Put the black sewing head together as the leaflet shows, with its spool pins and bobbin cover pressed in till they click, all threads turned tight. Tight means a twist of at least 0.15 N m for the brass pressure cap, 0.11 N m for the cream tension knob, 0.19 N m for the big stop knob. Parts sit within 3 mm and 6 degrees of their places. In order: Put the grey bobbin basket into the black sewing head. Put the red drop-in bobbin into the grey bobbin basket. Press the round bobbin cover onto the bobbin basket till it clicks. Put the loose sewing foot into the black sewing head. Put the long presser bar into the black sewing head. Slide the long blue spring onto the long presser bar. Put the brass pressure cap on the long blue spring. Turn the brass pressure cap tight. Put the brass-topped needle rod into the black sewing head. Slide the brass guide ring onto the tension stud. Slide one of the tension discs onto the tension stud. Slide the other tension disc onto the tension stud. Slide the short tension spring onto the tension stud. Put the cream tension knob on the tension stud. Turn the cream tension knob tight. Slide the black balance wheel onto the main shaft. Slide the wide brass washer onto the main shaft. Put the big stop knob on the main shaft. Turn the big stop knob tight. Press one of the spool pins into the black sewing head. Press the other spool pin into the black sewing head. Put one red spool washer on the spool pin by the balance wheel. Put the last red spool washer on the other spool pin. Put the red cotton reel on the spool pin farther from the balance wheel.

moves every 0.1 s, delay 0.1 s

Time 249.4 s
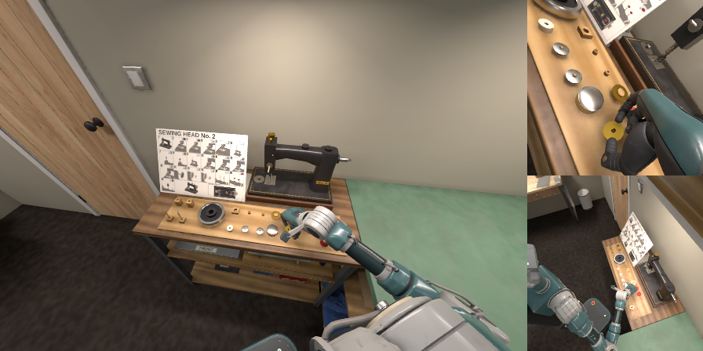C544 R525658337501600499456501590015t518526607i518566608m506545565r490542558l478541553e596614260 E479544

R500505499
R500504499
R500504499
R500503499
R500503499
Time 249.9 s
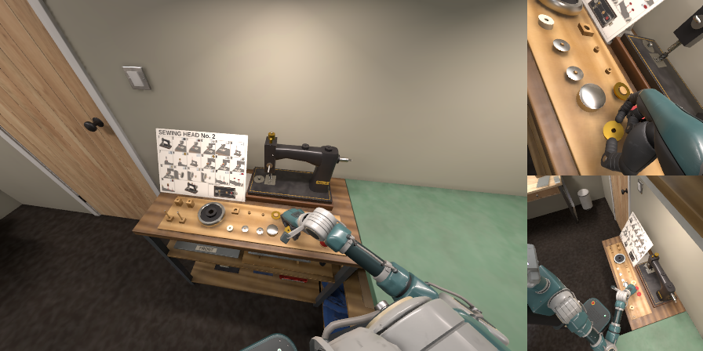C544 R526660337501600499456501590015t518526607i518566608m506545565r490542558l478541553e596615260 E479544

R500503500
hold
R500500499
hold
hold
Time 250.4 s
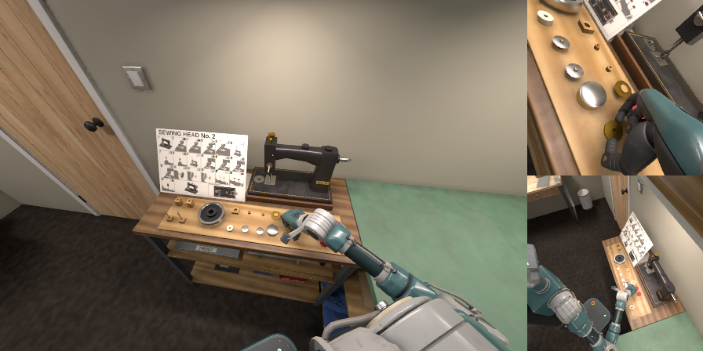C544 R526661338501600499456501590015t518526607i518566608m506545565r490542558l478541553e596615259 E479544

R499496499
R499492499
R499490499
R500490499500500499500
R500485499501498498500
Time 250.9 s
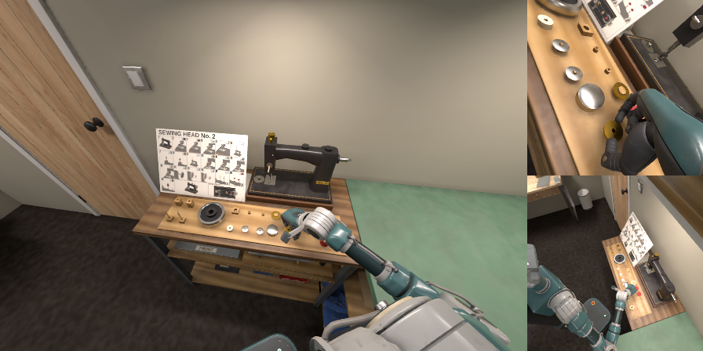C544 R526659338501600499456502590015t518526607i518566608m506545565r490542558l478541553e596614260 E479544

R499481499503496496500
R498484498505493493500
R498490498507490491500t500502499
R498495498508488489500t499501499i500495498m500499501r500500501
R498497497508488488500m500499502r500499501l501500501
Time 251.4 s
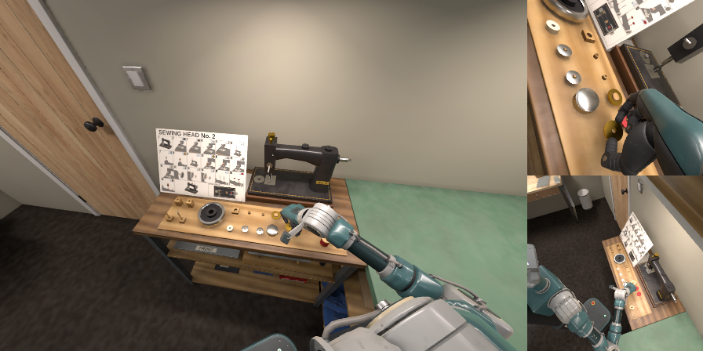C544 R526652338511599507446500584015t518525607i518566608m507545565r490542558l478541553e599611264 E479544

R498499497509487488500r500499502
R498499497509487488500t500502499l500500502
R499499497510487487500
R499499497510487487500
R498499497509486487500
